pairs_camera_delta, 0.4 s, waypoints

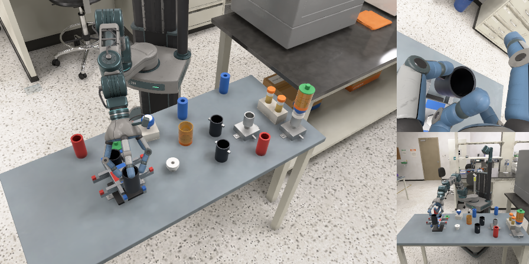R -209 117 1060, 18 98 0, -96 18 -23, 47, tips 0 -33 157, 93 0 158, 0 33 157, 24 0 99. Base. Camera 1055, 4 -69 -73

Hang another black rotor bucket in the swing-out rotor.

position x=-1 y=+15 z=+16 rotation rx=+0.2 ry=+0.7 rz=+0.1 grip=-15 thumb thumb_x=+0 thumb_y=+5 thumb_z=-2 index index_x=+0 index_y=+0 index_z=+0 middle middle_x=+0 middle_y=-8 middle_z=-3 ring ring_x=+0 ring_y=+0 ring_z=+0
